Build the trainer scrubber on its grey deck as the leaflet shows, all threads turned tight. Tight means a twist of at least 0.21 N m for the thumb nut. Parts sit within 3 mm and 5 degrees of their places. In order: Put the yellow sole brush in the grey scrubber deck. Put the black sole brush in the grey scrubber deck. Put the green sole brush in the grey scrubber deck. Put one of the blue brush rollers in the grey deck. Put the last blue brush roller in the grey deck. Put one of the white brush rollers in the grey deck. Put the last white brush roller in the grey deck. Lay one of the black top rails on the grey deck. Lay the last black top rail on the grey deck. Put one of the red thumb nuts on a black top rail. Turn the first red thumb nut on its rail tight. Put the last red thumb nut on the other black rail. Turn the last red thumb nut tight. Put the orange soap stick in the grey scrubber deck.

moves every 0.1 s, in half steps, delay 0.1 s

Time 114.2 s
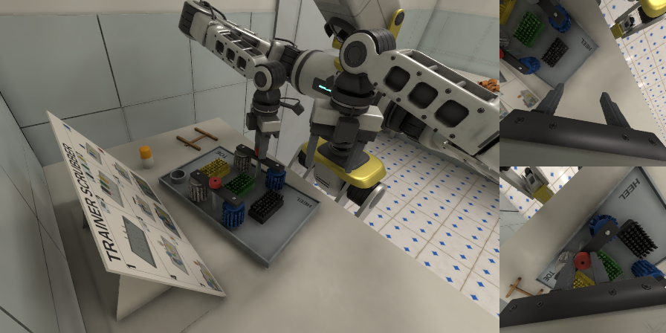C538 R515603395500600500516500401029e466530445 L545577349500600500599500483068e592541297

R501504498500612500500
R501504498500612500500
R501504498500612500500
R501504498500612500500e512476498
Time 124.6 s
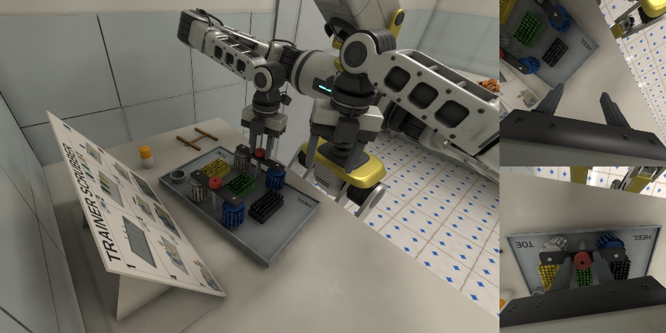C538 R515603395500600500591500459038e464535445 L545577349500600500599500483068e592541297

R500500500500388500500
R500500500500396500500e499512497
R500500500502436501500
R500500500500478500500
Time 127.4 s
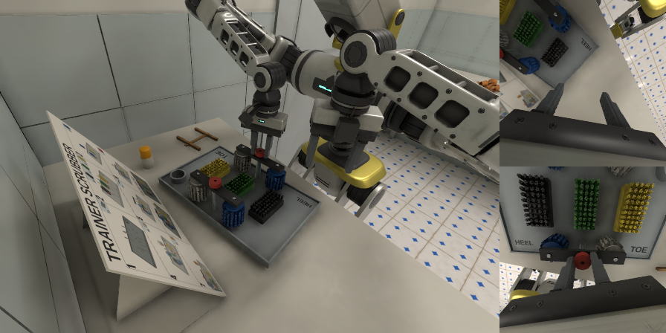C538 R515603395500600500413500549029e472518445 L545577349500600500599500483068e592541297

R499502497500616500500
R499502497500616500500
R499502497500616500500
R499502497500616500500e532464492
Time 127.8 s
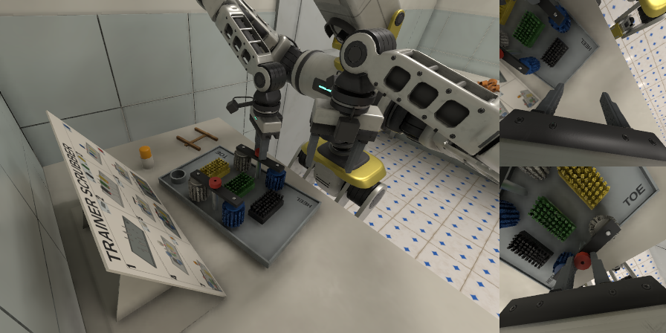C538 R515603395500600500483500599029e477512444 L545577349500600500599500483068e592541298

R498502499500608500500
R498502499500568500500
R498502499500524500500
hold
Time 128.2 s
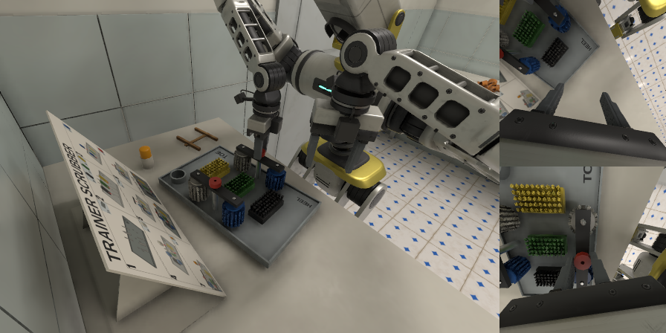C538 R515603395500600500544500590029e483505443 L545577349500600500599500483068e592541298

hold
R498502499500450500510
R498502499500402500509
R500502500500388500500
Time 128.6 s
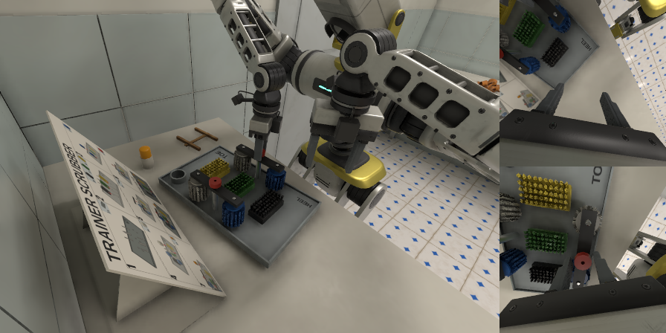C538 R515604395500600500521500598039e482507443 L545577349500600500599500483068e592541297

R500500500500388500500
R500500500500388500500e477528503
R500500500500388500500
R500500500500386500500
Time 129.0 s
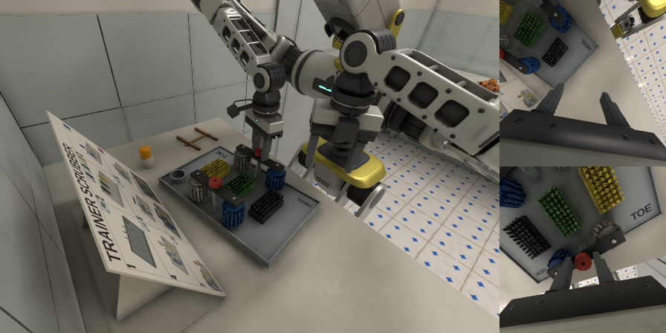C538 R515604395500600500440500580038e475514444 L545576349500600500599500483068e592541298

R500500500500386500500
R500500500500388500500e486524503
R500500500500388500500
R500500500500388500500
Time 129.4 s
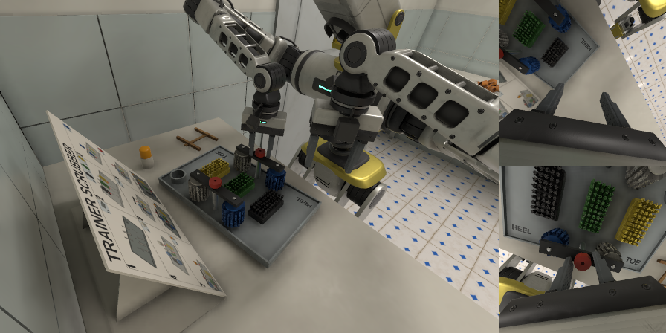C538 R515604395500600500400500506038e471520445 L545577349500600500599500483068e592541297

R500500500500388500500e488522502
R500500500500388500500
R500500500500388500500e489522500
R500502500501388498500
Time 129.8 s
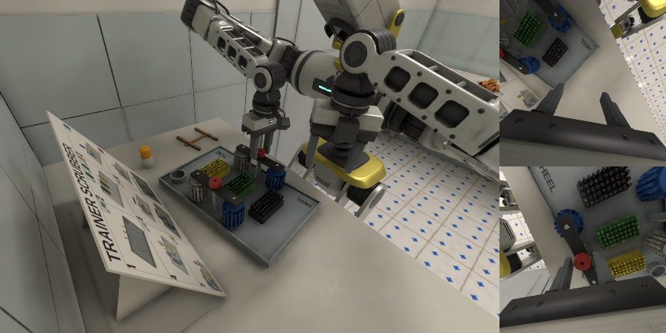C538 R515604395500600500430500429038e468526445 L545577349500600500599500483068e592541298

R500500500500386500500e494518498
R500500500500386500500
R502500501500388500500
R500500500500388500500e494516499
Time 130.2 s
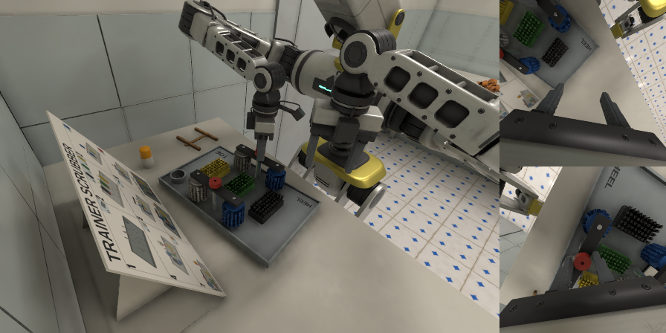C538 R515604395500600500509500400038e466530445 L545577349500600500599500483068e592541297

R500500500500388500500
R500500500500388500500
R500500500500388500500e496514498
R500500500500386500500
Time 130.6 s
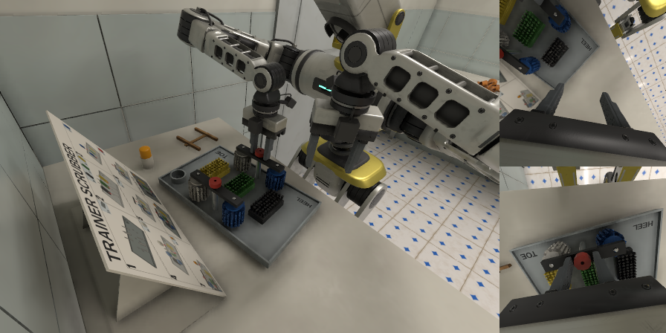C538 R515604395500600500581500442038e465535445 L545577349500600500599500483068e592541297

R500500500500386500500
R500500500500388500500e496514500
R500500500500396500500
R500500500500436500500
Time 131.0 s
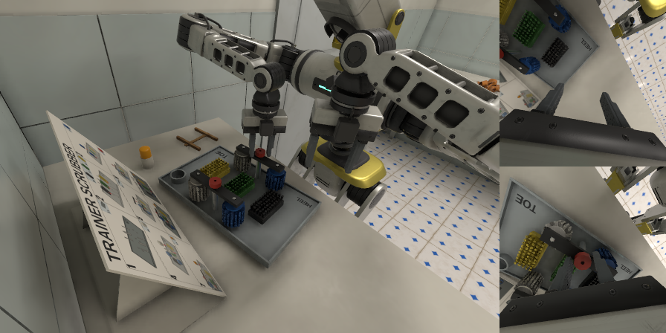C538 R515603395500600500597500523038e464538445 L545577349500600500599500483068e592541297

R500500500500478500500
hold
R500500500
R500500500500506500462
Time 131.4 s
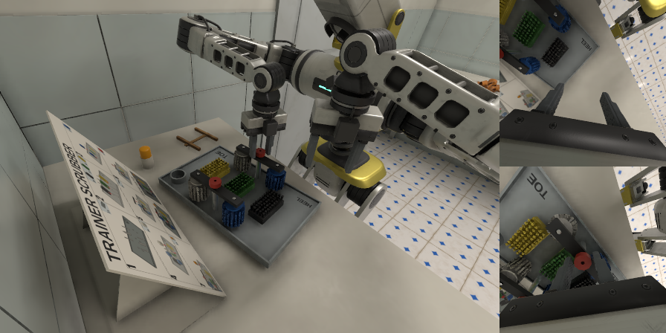C538 R515603395500600500591500541038e463539445 L545577349500600500599500483068e592541297

R500500500500530500500
R500500500500558500500
R500500500500586500500e507482499
R500500500500606500500
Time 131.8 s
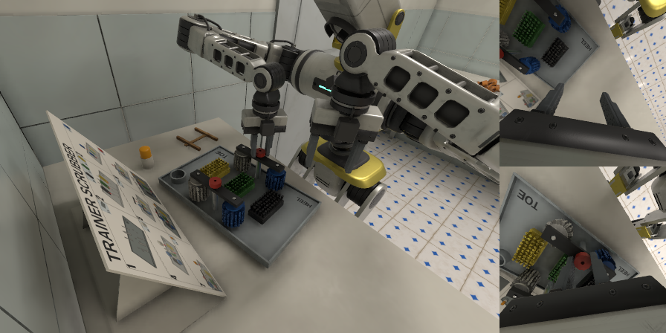C538 R515604395500600500599500511029e463539445 L545577349500600500599500483068e592541297

R500500500500614500500
R500500500500616500500e507482499
R500500500500616500500
R500500500500618500500
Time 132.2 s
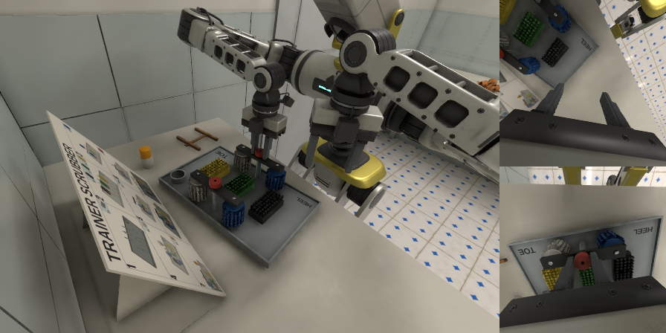C538 R515604395500600500573500431029e465535445 L545577349500600500599500483068e592541298

R500502500500618500500e508480497
R501502498500616500500
R501502498500616500500e510478498
R501502498500616500500
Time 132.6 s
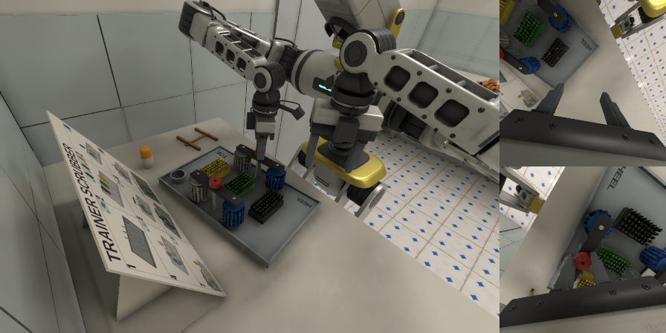C538 R515604395500600500492500400029e466531445 L545577349500600500599500483068e592541297

R501502498500616500500
R501502498500616500500e510478498
R501502498500616500500
R501502498500616500500e512474497
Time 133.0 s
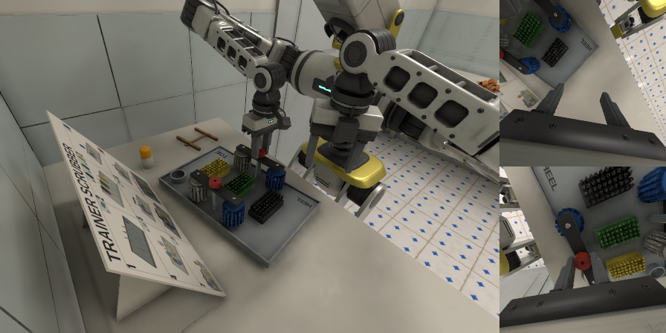C538 R515604395500600500418500443029e468526445 L545577349500600500599500483068e592541298

R501502498500618500500
R501502498500618500500
R501502498500616500500e514474497
R499502497500616500500
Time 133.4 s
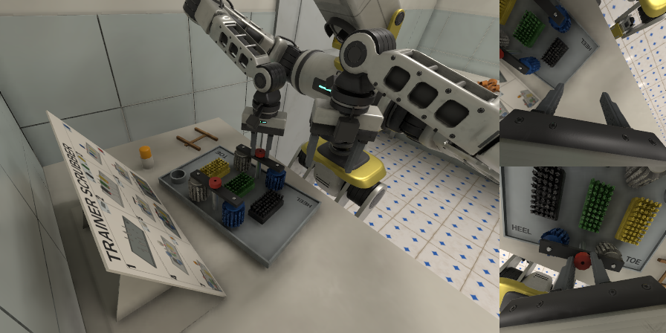C538 R515604395500600500404500528029e471521445 L545577349500600500599500483068e592541298

R499502497500616500500e519470497
R499502497500616500500
R499502497500616500500
R499502497500616500500
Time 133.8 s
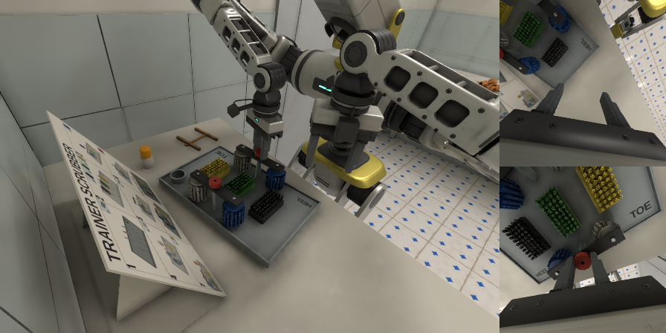C538 R515604395500600500461500592029e475514444 L545577349500600500599500483068e592541297

R499502497500616500500e531464494
R498502499500610500500
R498502499500568500500
R498502499500524500500
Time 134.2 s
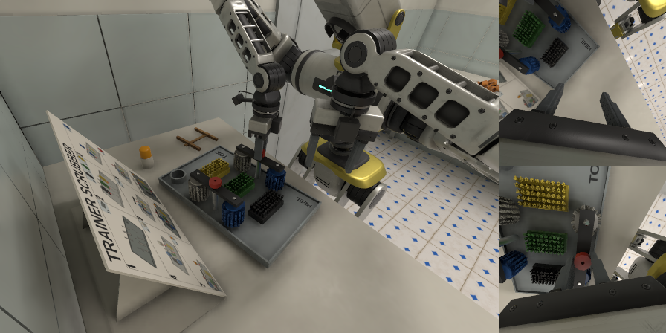C538 R515604395500600500541500591029e481507443 L546577349500600500599500483068e592541297

hold
hold
R498502499500450500510
R498502499500402500509
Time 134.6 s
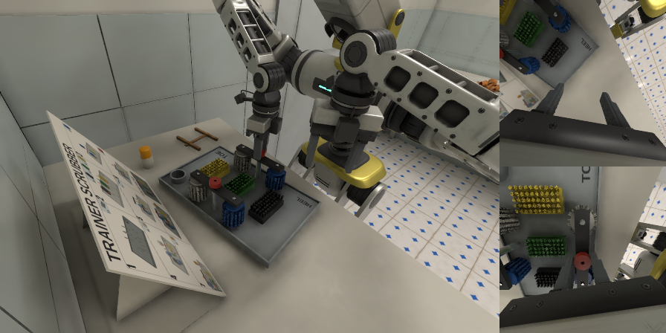C538 R515604395500600500541500591029e482506443 L545577349500600500599500483068e592541297

R498502499500386500500
R500500500500386500500
R502500501500388500500
R500500500500388500500e481526503
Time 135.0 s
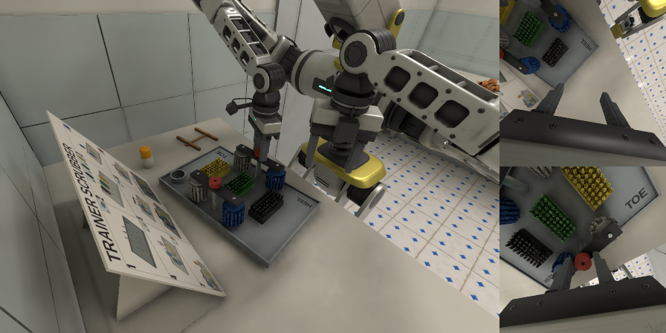C538 R515604395500600500458500591038e476513444 L545577349500600500599500483068e592541297

R500500500500386500500
R501500498498386499500
R500500500500388500500e487522501
R500500500500388500500
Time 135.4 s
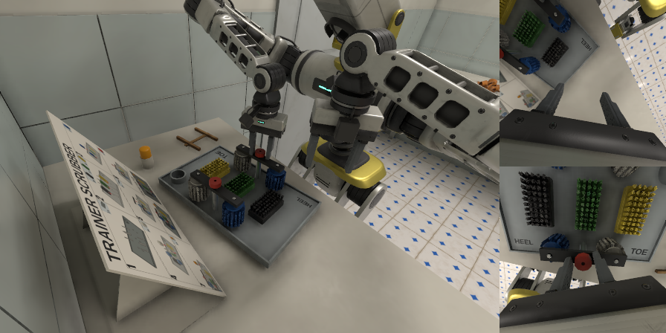C538 R515604395500600500404500527038e471520444 L545577349500600500599500483068e592541297

R500500500500388500500
R500500500500388500500e488522502
R500500500500386500500
R500500500500386500500
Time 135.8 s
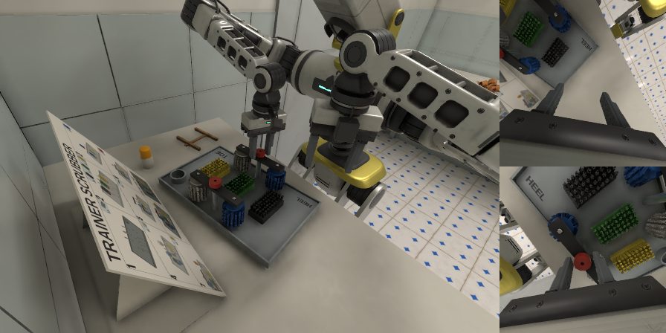C538 R515604395500600500417500444038e469525445 L545577349500600500599500483068e592541298

R500500500500388500500e491520501
R500500500500388500500
R500500500500388500500e494518499
R500502500500388500500
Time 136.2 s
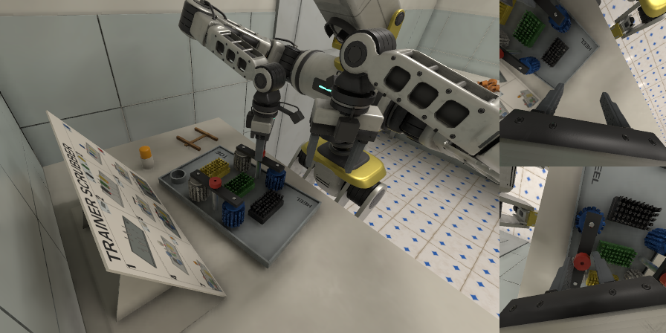C538 R515604395500600500488500401038e466530445 L545577349500600500599500483068e592541298

R500500500500386500500
R500500500502386501500e494514498
R500500500500388500500
R500500500500388500500
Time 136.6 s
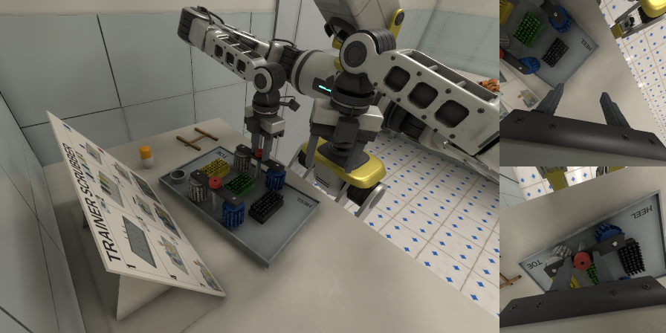C538 R515604395500600500568500427038e465534445 L545577349500600500599500483068e592541297

R500500500500388500500e496514498
R500500500500388500500
R500500500500386500500
R500500500500394500500e498510499
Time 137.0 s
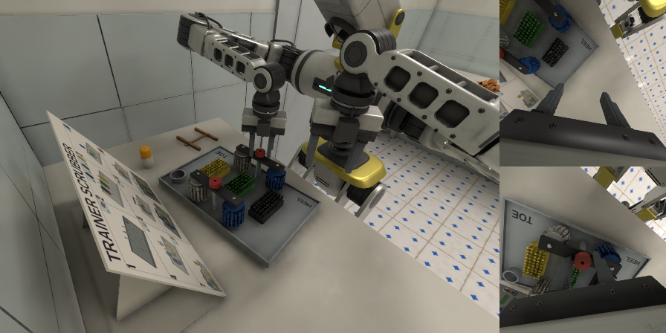C538 R515604395500600500600500504038e464538445 L545577349500600500599500483068e592541297

R500500500500436500500
R500500500500478500500
hold
hold
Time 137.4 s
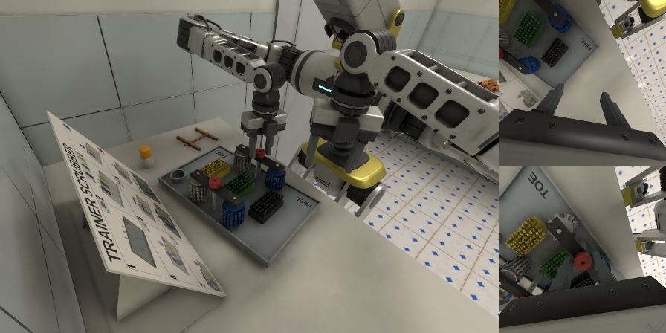C538 R515604395500600500591500543038e463539445 L545577349500600500599500483068e592541298

R500500500500530500462
R500500500500562500500
R500500500500588500500
R500500500500606500500e508482497
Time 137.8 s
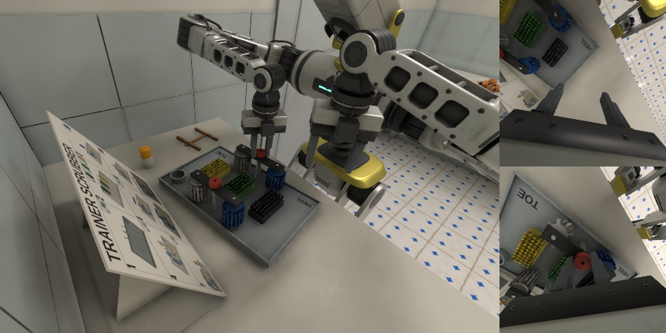C538 R515604395501600500599500512028e463539445 L545577349500600500599500483068e592541298

R500500500502614501500
R500500500502618501500
R500500500500618500500e507480499
R500500500499616502500
